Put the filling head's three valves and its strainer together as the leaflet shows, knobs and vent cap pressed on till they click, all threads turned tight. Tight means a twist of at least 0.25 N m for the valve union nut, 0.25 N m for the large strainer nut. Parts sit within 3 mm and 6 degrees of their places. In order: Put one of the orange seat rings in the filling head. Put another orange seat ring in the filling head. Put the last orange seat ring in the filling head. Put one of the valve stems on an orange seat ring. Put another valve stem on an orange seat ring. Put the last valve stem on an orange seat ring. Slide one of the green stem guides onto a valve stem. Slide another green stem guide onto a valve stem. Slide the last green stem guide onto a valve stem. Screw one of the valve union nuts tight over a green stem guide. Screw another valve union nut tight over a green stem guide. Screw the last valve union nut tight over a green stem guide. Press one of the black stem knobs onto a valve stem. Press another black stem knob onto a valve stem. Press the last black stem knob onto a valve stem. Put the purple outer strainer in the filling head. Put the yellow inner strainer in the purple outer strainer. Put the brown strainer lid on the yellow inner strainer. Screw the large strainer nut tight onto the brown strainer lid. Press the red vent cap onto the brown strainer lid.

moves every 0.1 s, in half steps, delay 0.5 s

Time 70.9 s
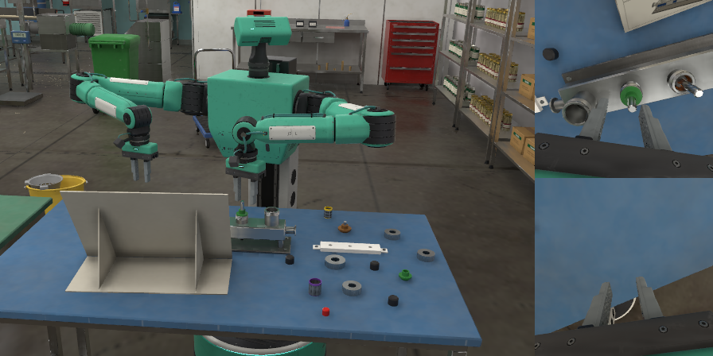C520 R398672698500600500407500536033e336607766 L489664640500600500412500548042e583604639

L598522459500482500500
L598524459500482500500
L599524458499480498500
L599524458499480498500
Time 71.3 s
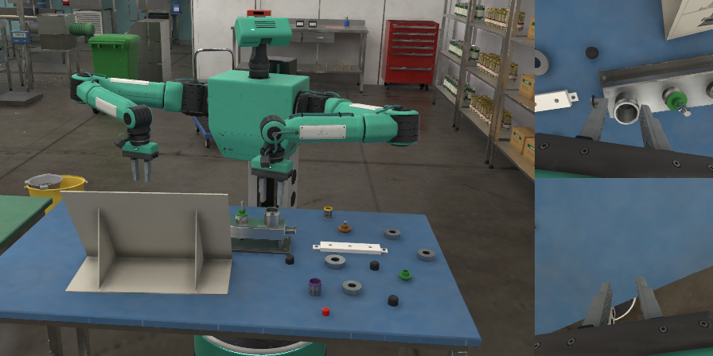C520 R399671698500600500407500536033e336607766 L510664631500600500408500538042e602607647

L598524459500480500500
L598524459500480500500
L599524458499480498500e536508540
L598524459499482498500e530506535
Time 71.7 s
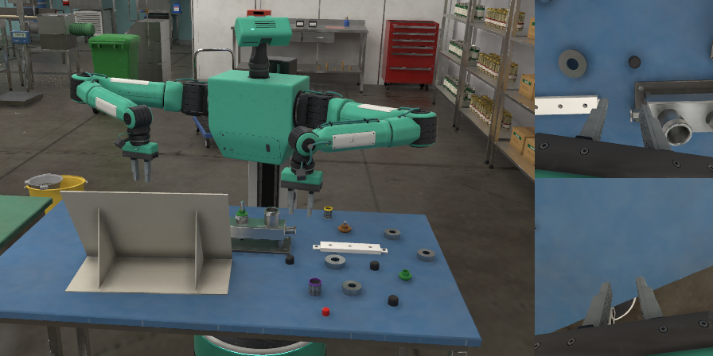C520 R399671698500600500407500536033e336607766 L530669622499600500403499526042e617610658

L598524459500482500500e525504531
L598524459500482500500
L599524458499482498500
L596526460499484498500
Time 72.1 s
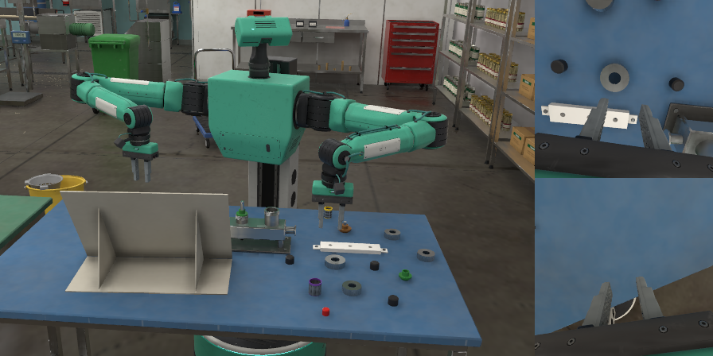C520 R399671698500600500407500536033e336607766 L552675613500600501401499511042e628614668

L594528462500486500500
L587530462498488501500
L572530469497490500500
L552524479499492498500
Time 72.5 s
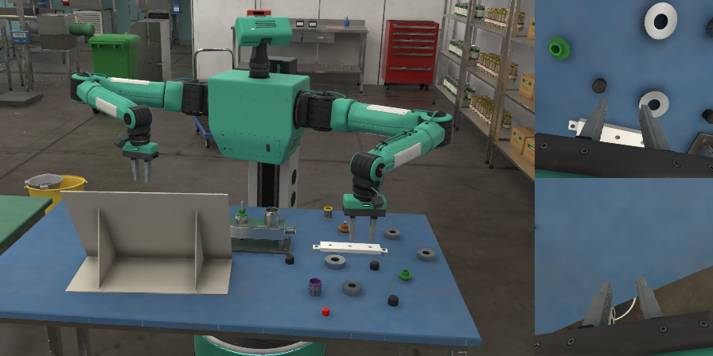C520 R399671698500600500407500536033e336607766 L573680604500600501400500498042e633616675

L529514488
hold
hold
hold
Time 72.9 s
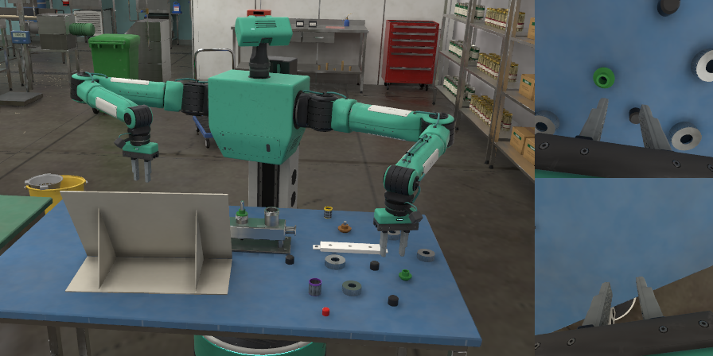C520 R399671698500600500407500536033e336607766 L593687596499600501401499487042e635618678

hold
L500498503
hold
L498496504
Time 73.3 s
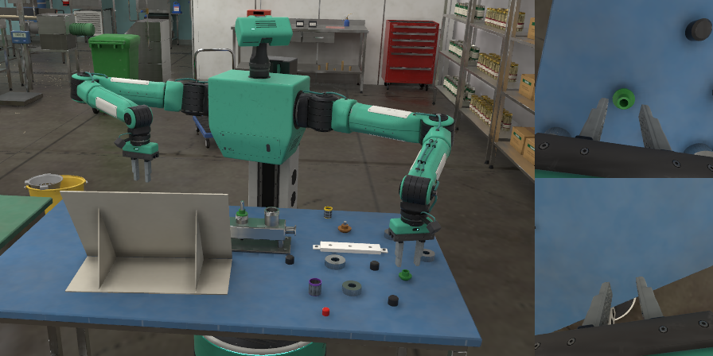C520 R399671698500600500407500536033e336607766 L601691593500600501401500484042e635618678

hold
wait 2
L498518504
L499536506
L499538506
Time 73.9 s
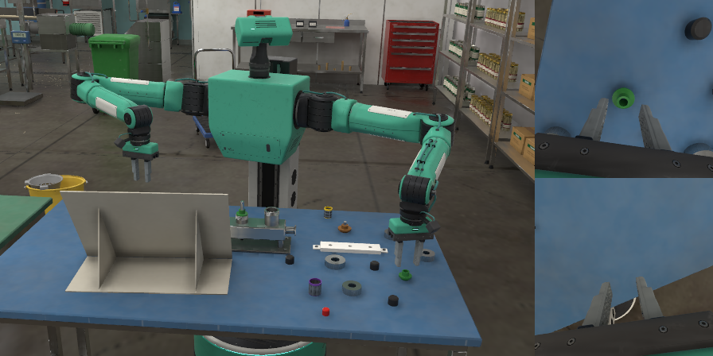C520 R399671698500600500407500536033e336607766 L600690593500600500401500484042e635618678

L500526503
L500514503
hold
hold
hold
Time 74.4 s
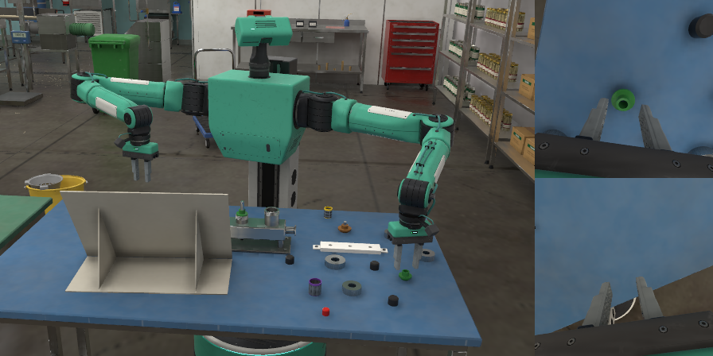C520 R399671698500600500407500536033e336607766 L600694593500600500401500484042e635619678

L498496501500500500465
hold
hold
L500498503
